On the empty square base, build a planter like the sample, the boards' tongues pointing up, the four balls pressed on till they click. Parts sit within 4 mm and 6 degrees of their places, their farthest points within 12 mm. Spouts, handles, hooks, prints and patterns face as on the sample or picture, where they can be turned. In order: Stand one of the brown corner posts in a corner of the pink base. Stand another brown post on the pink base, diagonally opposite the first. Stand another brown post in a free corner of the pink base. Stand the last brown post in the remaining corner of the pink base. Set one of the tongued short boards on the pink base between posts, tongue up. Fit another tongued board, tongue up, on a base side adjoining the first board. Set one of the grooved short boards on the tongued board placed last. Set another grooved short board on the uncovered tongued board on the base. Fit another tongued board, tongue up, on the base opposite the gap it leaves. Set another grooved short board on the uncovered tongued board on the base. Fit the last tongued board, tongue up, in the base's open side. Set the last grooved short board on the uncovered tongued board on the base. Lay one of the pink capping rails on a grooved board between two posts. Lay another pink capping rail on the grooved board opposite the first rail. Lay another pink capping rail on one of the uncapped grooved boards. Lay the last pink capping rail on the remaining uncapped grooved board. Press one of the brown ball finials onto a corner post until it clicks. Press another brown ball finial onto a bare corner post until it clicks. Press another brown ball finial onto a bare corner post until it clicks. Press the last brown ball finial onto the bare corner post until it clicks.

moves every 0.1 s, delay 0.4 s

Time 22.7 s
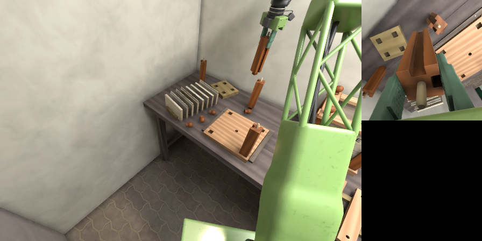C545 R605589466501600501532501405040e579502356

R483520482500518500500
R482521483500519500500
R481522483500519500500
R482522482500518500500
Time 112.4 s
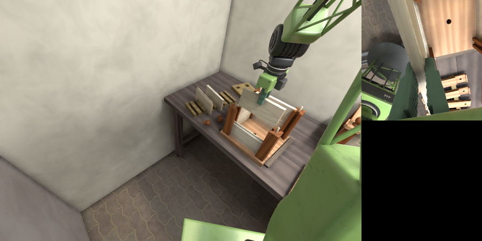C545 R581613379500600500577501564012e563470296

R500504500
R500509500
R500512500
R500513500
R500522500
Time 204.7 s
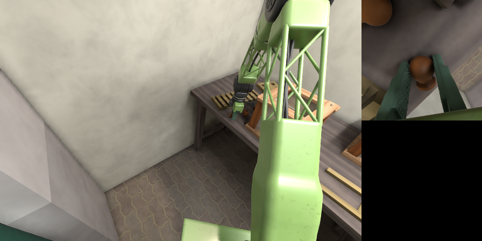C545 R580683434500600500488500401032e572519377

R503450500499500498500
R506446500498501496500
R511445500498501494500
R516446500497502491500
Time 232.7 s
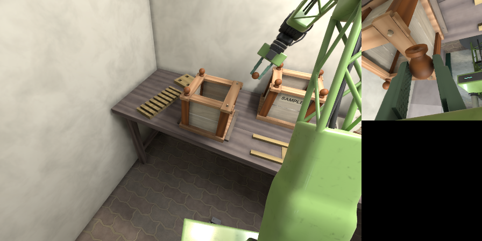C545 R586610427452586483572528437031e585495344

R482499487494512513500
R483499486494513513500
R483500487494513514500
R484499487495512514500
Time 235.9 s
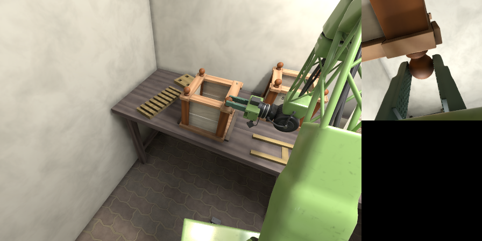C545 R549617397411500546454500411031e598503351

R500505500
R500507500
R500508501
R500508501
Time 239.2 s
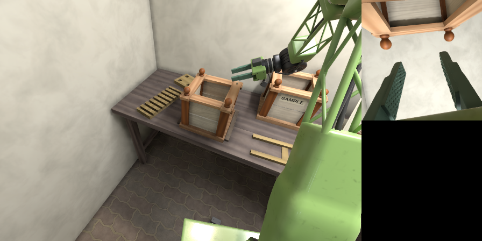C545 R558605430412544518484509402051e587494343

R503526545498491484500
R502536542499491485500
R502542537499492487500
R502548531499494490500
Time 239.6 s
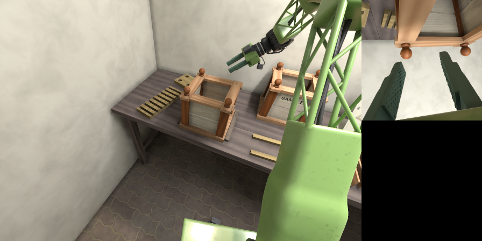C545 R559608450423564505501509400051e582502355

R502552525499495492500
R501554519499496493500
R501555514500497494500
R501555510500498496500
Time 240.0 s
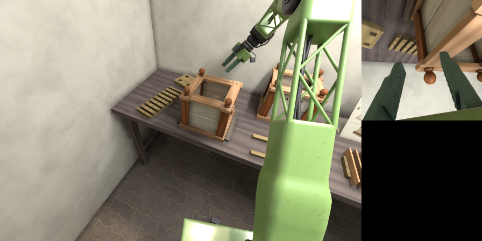C545 R560621468440579494516504401051e578516372

R501554507500498497500
R500552505
R500546503
R501533501
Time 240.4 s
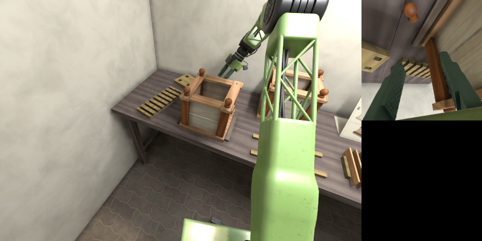C545 R560644477449585489523501403051e577531386

R500520500
R500508500
hold
hold
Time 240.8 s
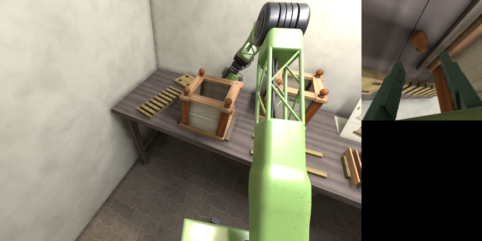C545 R560666479451586488525500403051e577543395

hold
R497505499
R494510498
R490518498
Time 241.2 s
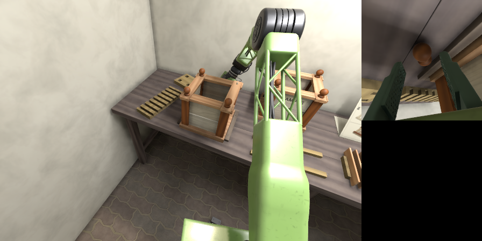C545 R560672479451586488524500403051e577546397

R488522497
R489520497
R492512498
R496506500
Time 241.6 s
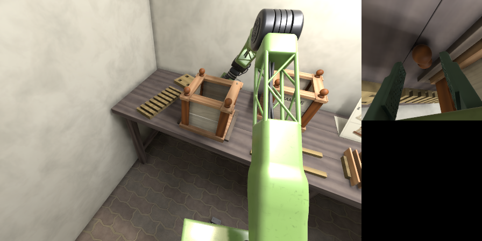C545 R559674479451586488524500403051e576547397

hold
hold
R500499499500500500468
hold
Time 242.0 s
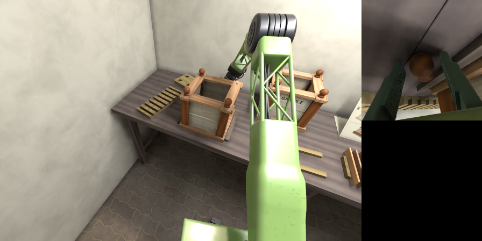C545 R555682478451586488524500403051e574550399

R500500500
hold
hold
hold
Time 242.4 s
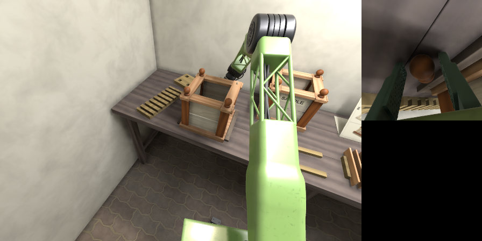C545 R554682478451586488524500403043e574551400

hold
hold
R500494500
R500486500
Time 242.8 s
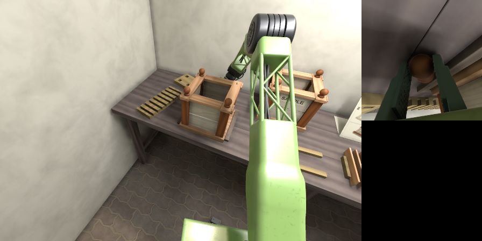C545 R555682478451586488524500403032e574551400

R500472500
R500461500
R501452498501500498500
R502449497501499497500
R503447495502499495500
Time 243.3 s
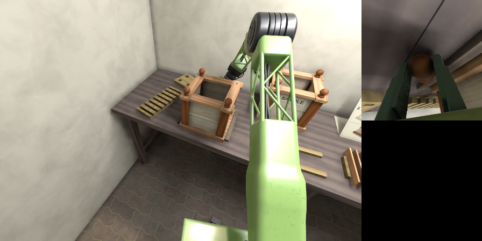C545 R555679478451586488524500403032e574549399

R504448494503499493500
R506448491504498490500
R508451489505497487500
R509457487506497485500
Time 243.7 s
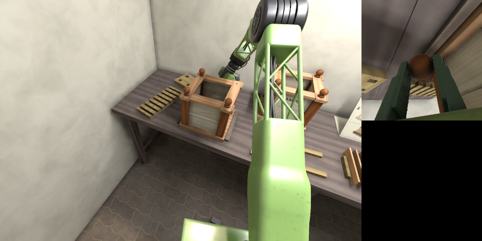C545 R555660477453588489525501403032e572537391

R509463486507497484500
R510471486507497483500
R510475486507497483500
R510480486507497483500
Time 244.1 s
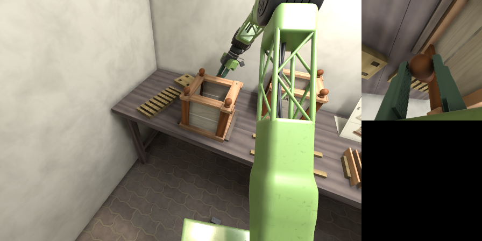C545 R558638474466594493528503404032e568521378

R510483486507497483500
R510485487507497482500
R510487487507496482500
R509489486508496483500
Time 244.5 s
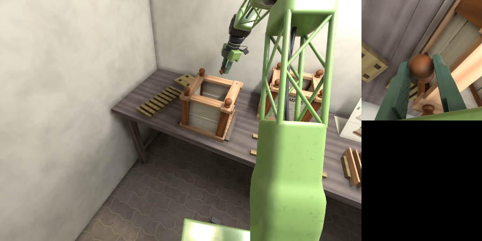C545 R562624468490599503533506406032e562506364

R510490486508497483500
R509489486507497483500
R510491486507497483500
R510492485507497483500
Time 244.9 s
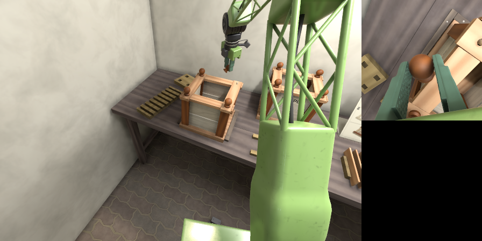C545 R566618462515598514540507409032e556497353

R509491486507497483500
R509492487507497482500
R509493486507497482500
R509495486508497483500
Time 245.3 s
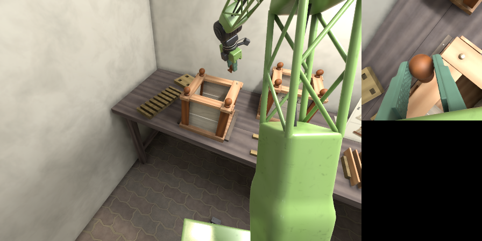C545 R571613456537589527546507412032e551491344

R508498486508497483500
R507505487507497483500
R506511489506498485500
R504514493504498491500
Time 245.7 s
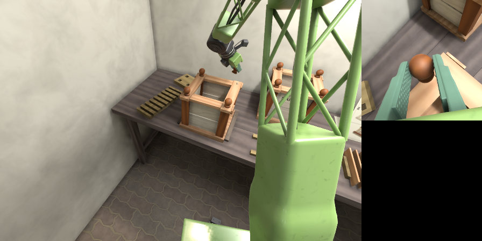C545 R575610450557573538552504415032e546488338

R502513497502499496500
R501508499
R500503500
hold
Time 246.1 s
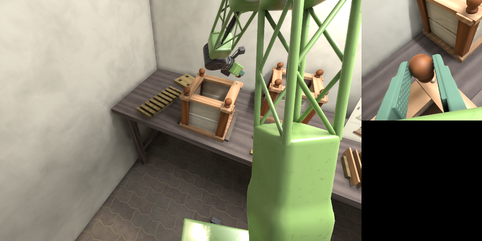C545 R578612444570554548556501417032e543489340

hold
R500504500
R500508499
R500510500
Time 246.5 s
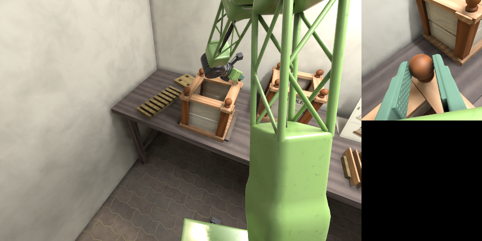C545 R578615443571550549557500418032e542491343

R500509500
R500509500
R500508500
R500505500
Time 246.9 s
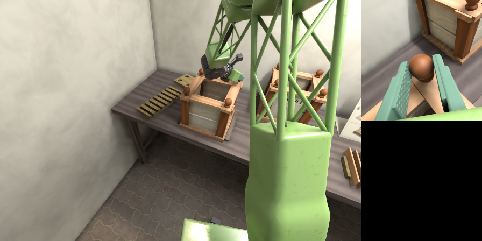C545 R578617443571550549557500418032e542492344

R500502500
hold
hold
R501503501
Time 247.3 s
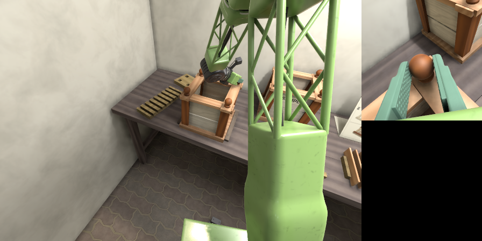C545 R578621443571550549557500418032e542494347

R502506501
R502508501
R502510502
hold
hold
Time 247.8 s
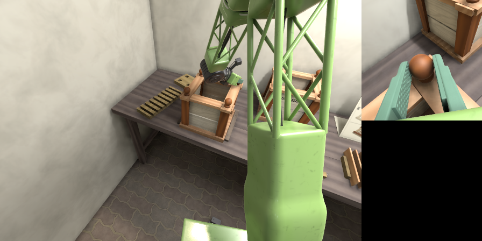C545 R578621443571550549557500418032e542494348

R502508501
R502506501
R502503501
R502502501499500501519
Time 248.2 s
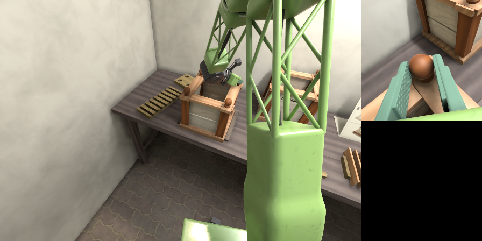C545 R578621444572549550557500418032e541495349

R502501501
R501500501
hold
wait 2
R496497497
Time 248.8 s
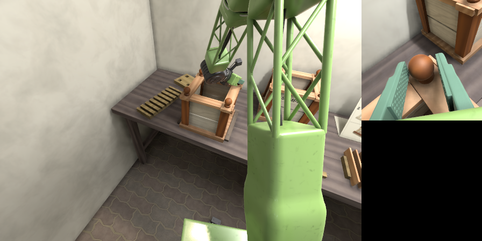C545 R579622443571549549557500418046e542494348

R490493494
R484485489
R481476487
R485463489
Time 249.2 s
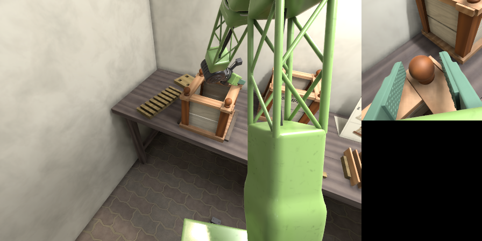C545 R579621443571550549557500418051e542494348

R492454494500500500514
R495453497
R494458497500500500528
R494471496
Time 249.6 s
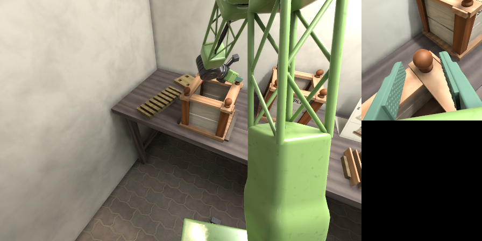C545 R572613439571550549557500418051e539490341

R495484496
R497494499
hold
R500500500
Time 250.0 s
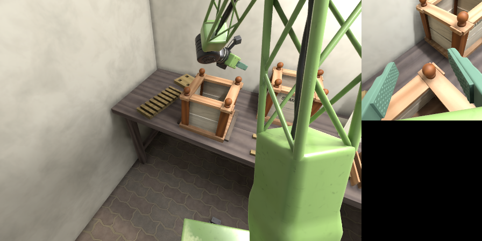C545 R569594437571550549557500418080e540482326

hold
hold
hold
hold
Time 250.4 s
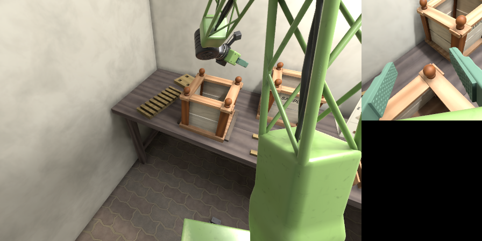C545 R568592436571550549557500418080e540480323

hold
hold
hold
hold
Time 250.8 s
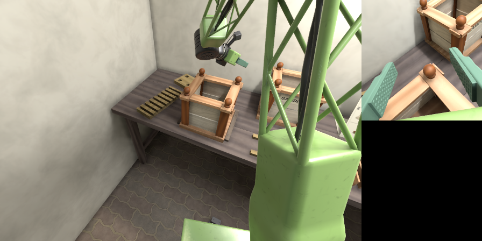C545 R568592436571550549557500418080e540480323

hold
hold
hold
hold
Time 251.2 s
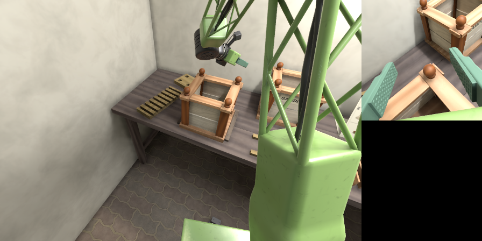C545 R568592436571550549557500418080e540480323

done
